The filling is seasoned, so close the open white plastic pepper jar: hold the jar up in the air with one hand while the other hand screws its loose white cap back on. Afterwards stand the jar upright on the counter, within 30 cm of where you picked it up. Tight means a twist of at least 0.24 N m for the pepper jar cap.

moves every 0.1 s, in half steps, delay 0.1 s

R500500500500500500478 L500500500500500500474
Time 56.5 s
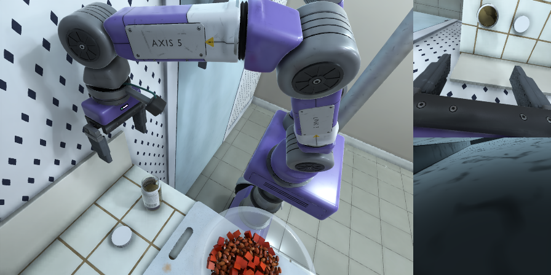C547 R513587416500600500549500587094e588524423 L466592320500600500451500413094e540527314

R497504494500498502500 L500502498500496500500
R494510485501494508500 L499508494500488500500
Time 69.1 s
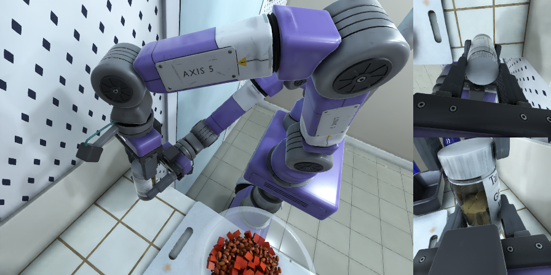C547 R474620307434518427426500567052e564557368 L477601310501600501429500570048e549524311

L502502502498518498500
hold
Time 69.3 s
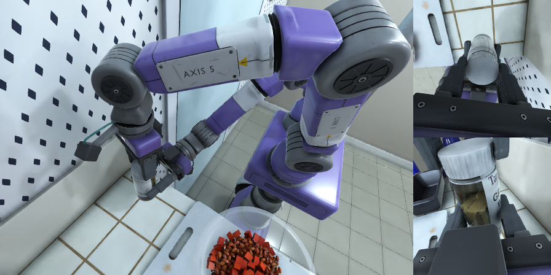C547 R474620307434518427426500567052e564557368 L477601310500600500432500573048e549524311

L502502502
hold
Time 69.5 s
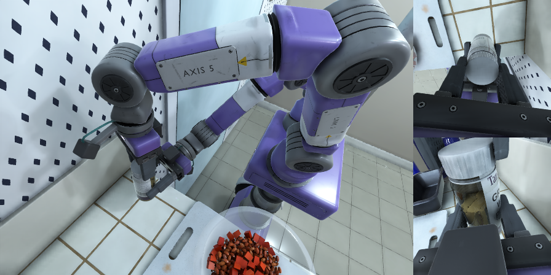C547 R474620307434518427426500567052e564557368 L477601310500600500435500576048e550524311

hold
L502502502500504498518
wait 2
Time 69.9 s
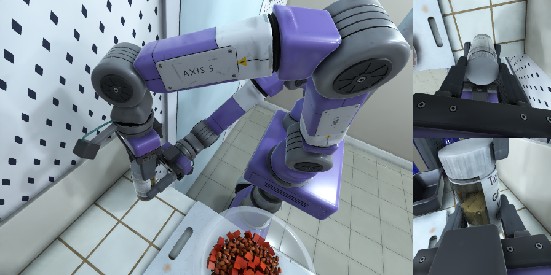C547 R474620307434518427426500567052e564557368 L477601310500600500435500576048e549524311

hold
hold
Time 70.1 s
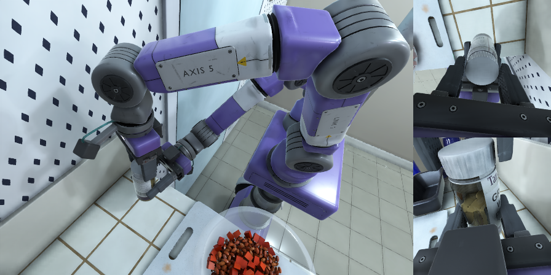C547 R474620307434517427425500566052e564557368 L477601310501600500435501576060e549524311

hold
R500506498 L500494500
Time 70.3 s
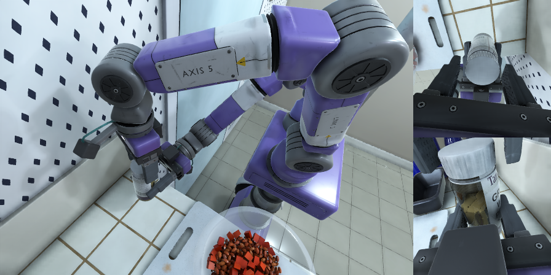C547 R474620307435518426425500566052e563557369 L477601311501600500436501577066e549524311

R500514496 L500486500
R497528490 L502472500
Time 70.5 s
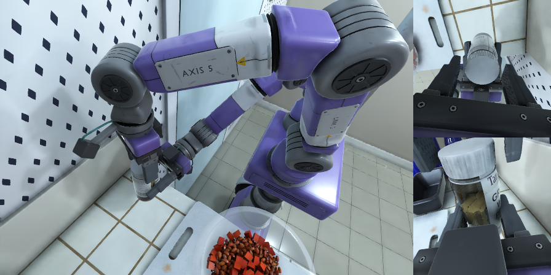C547 R474620307435518426425500566052e563558369 L477601311501600500436501577066e549524311

R494544485 L506458501
R494556483 L519450504
